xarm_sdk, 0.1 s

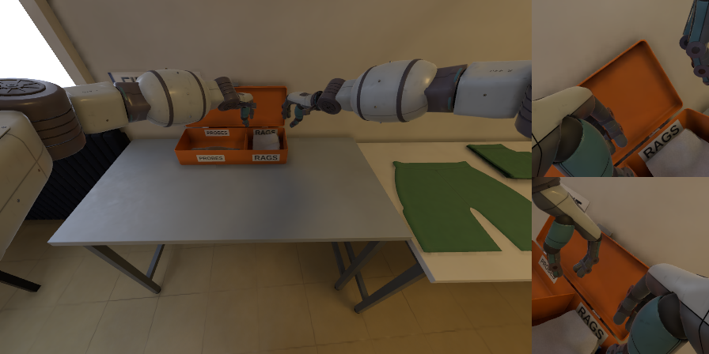R 967 -102 1033, 32 20 -93, 80 47 38, 30, tips 21 33 154, 30 83 155, 6 83 155. L 1008 83 1011, 28 -6 -96, -94 19 -29, 29, tips 21 -33 153, 30 -83 154, 6 -83 154. Base. Head 0 45. Camera 196 1 1448, 71 0 -71, 0 -100 0
right.set_servo_cartesian([966.7, -102.1, 1033.3, 157.7, -0.4, 120.9])
right.set_gripper_position(212)
right.move_thumb(21.1, 33.0, 153.6)
right.move_index(29.6, 82.8, 154.8)
right.move_middle(5.9, 83.2, 154.5)
left.set_servo_cartesian([1007.7, 83.2, 1011.2, -163.4, -0.4, -101.8])
left.set_gripper_position(210)
left.move_thumb(20.9, -33.3, 153.1)
left.move_index(30.0, -83.3, 154.3)
left.move_middle(5.9, -82.9, 154.4)
base.move(0.0, 0.0, 0.0)
head.move(0.1, 45.1)

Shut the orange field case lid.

right.set_servo_cartesian([962.5, -106.3, 1034.4, 157.5, -0.3, 121.6])
right.move_thumb(21.2, 32.7, 153.6)
right.move_index(29.6, 82.9, 154.7)
right.move_middle(5.9, 83.3, 154.5)
left.set_servo_cartesian([1005.4, 85.0, 1013.1, -163.5, -0.4, -101.8])
left.set_gripper_position(207)
left.move_thumb(21.1, -33.6, 153.1)
left.move_index(29.9, -83.4, 154.2)
left.move_middle(5.9, -83.0, 154.3)
base.move(0.0, 0.2, 0.0)
